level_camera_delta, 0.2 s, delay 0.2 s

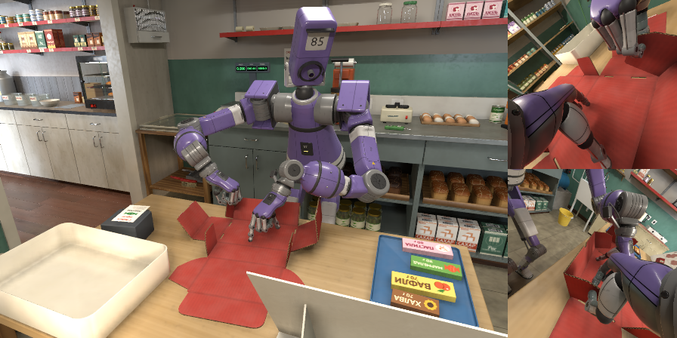R -100 516 1033, 1 100 1, 96 0 -27, 0, tips 18 36 106, 20 50 108, 6 44 63, -10 42 56. L 17 567 943, -1 100 -1, 77 1 64, 72, tips 15 13 122, 15 -105 124, 6 -43 74, -10 -40 66. Base. Camera 580, -1 34 94, 100 3 0

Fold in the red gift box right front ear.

R490518466500500500500t501511494i502490493m500500500r500499500 L502516501500500499485t503481505i502514503m500500500r500500500 B500500500
